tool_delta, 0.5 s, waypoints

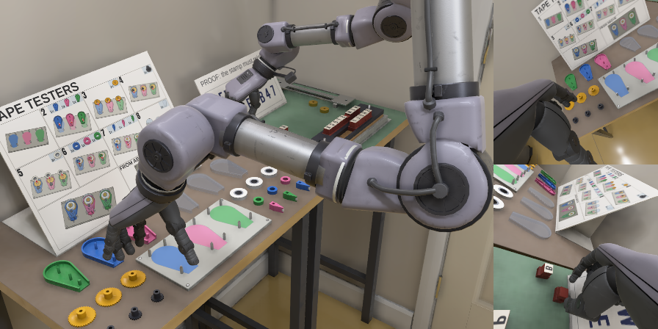R -32 661 1333, -11 99 8, -90 -7 -43, 14, tips 14 26 124, 22 66 125, 5 44 74, -11 40 66, -27 38 59. L -139 541 663, 18 98 -8, 83 -19 -53, 96, tips 15 12 123, 26 -105 124, 5 -106 125, -16 -106 122, -40 -102 103. Base. Camera 708, -1 51 86, 100 2 0

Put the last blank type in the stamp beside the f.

R505498518500500500494t501504500i500496500m500500500r500500500l500500500 L500500500 B500500500
